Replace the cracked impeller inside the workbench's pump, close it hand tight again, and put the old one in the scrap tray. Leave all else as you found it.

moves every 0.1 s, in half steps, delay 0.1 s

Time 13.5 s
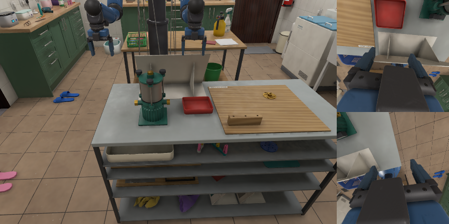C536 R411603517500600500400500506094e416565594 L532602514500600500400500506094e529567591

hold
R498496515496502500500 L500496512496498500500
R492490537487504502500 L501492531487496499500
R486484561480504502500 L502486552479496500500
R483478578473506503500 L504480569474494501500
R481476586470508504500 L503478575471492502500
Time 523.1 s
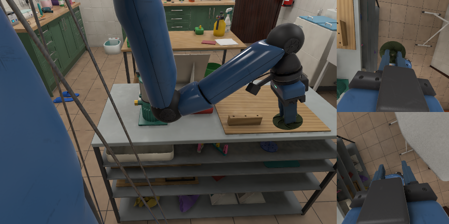C536 R576597248543590494486500401048e481585261 L587594367534594499497500400021e500583368

B515502502
B513501502
B510501501
B508501501
L498498499501500498500 B506501501
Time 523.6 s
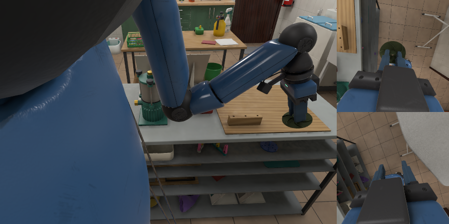C536 R583597249543590494486500401048e489585262 L594594368534594499498500400021e507583369

B504501501
hold
hold
hold
hold
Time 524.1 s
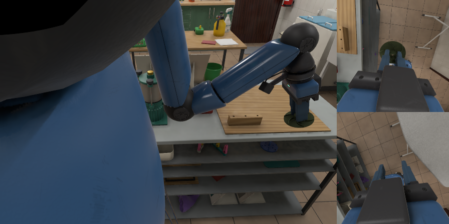C536 R585597250543590494487500401048e491585262 L596594369535594499498500400021e509583370

L498498499
hold
hold
L490508522499494502500
L479516545498488503500
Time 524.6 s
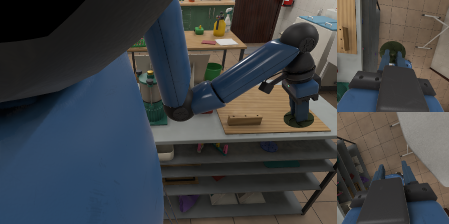C536 R585597250543590494487500401048e491585262 L595594370534594500499500400021e508583370

L468524567497482505500
L465530581497476505500
L462532587497474505500
L459532587497476505500
L459534587496476507500
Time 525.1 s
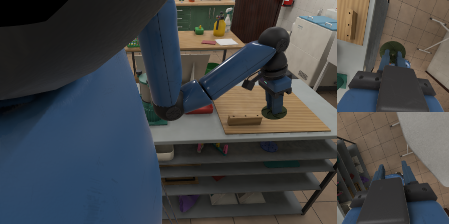C536 R585597250543590494487500401048e491585262 L586602390530595502518497402021e501584372

L461534588496474507500
L461534588498474508500
L459534587498476508500
L459532587496476507500
L461532588497474505500
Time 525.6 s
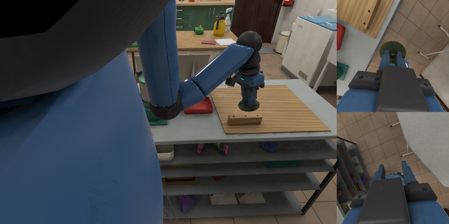C536 R585597250543590494487500401048e491585262 L575612414523597504541494409021e498585373

L461534588499474506500
L461534588498476508500
L461532588496476507500
L461532588496474507500
L461532588498474508500
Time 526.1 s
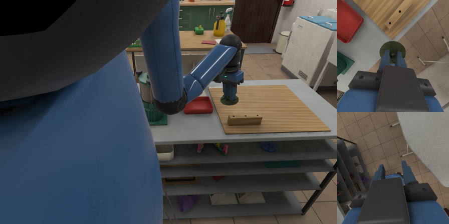C536 R585597250543590494487500401048e491585262 L564622438516599504562494422021e501584378

L461532588498476508500
L459532587496476507500
L459532587496476507500
L461532588498474508500
L462532587499474506500
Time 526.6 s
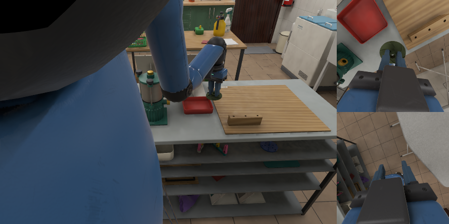C536 R585597250543590494487500401048e491585262 L553631462508600503579495438021e506581391

L462532587497476505500
L462530587496476507500
L465528581498478508500
L468524572499480506500
L476516553498484503500
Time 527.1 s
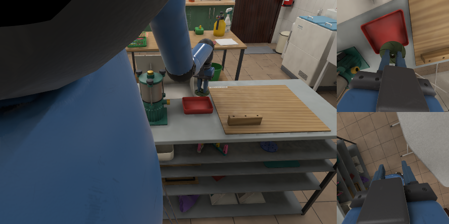C536 R585597250543590494487500401048e491585262 L542641485502600501591499458021e510574410

L486508533499490502500
L494502515
hold
hold
hold
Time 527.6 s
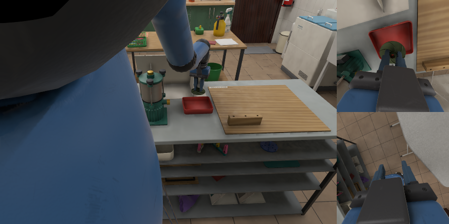C536 R585597250543590494487500401048e491585262 L540643492500600500593500464021e511569418

R500500500 L500500500
R500510500e500510500 L500510500e502510501
R500526500e500526500 L500524500e502526501
R498540499e498538499 L500538500e502538501
R500544500e497542501 L500542500e502540501
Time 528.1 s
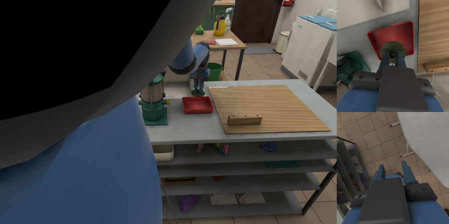C536 R585601250543590494487500401048e491587262 L540647492500600500593500464021e511571418

R500542500e500540500 L500540500e500540500
R500532500e504540500 L500530500e501540498
R498516499e504524500 L500516500e501526498
hold
hold
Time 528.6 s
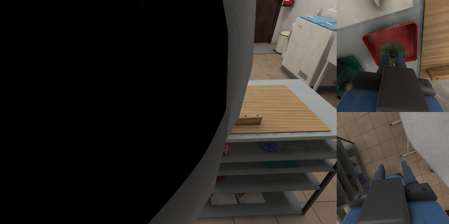C536 R585609250543590494487500401048e491597262 L540655492500600500593500464021e511581418

hold
hold
L498520499
L497542501
L499550502
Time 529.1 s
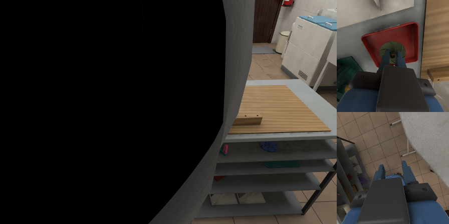C536 R584609250543590494487500401048e491597262 L539659491500600500593500464021e511581419

L501544503
L500536500
L500524500
R501500498
L500500500
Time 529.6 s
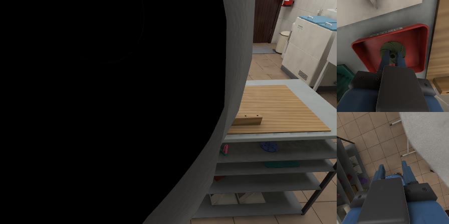C536 R585609250543590494487500401048e491597262 L539669492500600500593500464021e513576424

hold
hold
L500500500500500500515
hold
hold
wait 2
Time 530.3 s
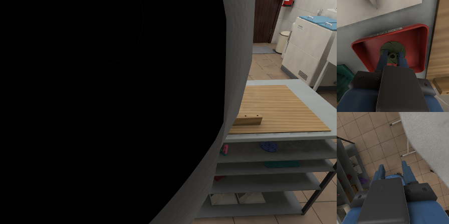C536 R585609250543590494487500401048e491597262 L540669492500600500593500464036e514576424

hold
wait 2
L500472500
L499442497500500500521
L495424488
L491418476
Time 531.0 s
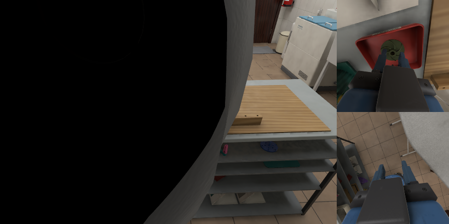C536 R585609250543590494487500401048e491597262 L540663492500600500593500464036e512579421

L487416467
L485416462
L484416459
L485420462
L488434468
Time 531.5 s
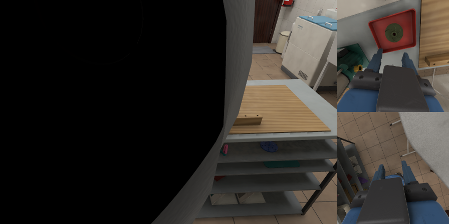C536 R585609250543590494486500401048e491597262 L536640483501600501593500464057e507588408

L491454476
L495476488
hold
hold
hold
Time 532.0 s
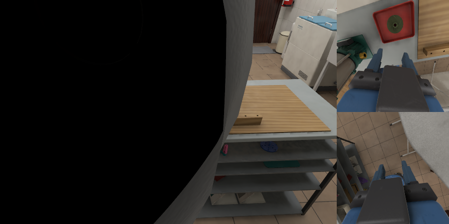C536 R585609250543590494487500401048e491597262 L534629478500600500593500464057e506589405

hold
L498498499
hold
hold
hold
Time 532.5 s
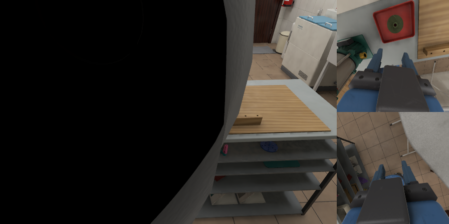C536 R585609250543590494487500401048e491597262 L534629478500600500593500464057e506589405

hold
hold
hold
hold
hold
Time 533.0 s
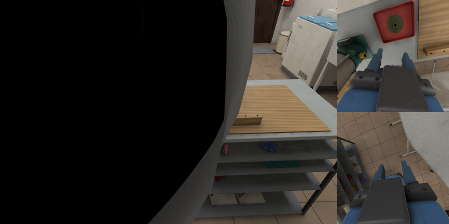C536 R585609250543590494487500401048e491597262 L534629478500600500593500464057e506589405

done
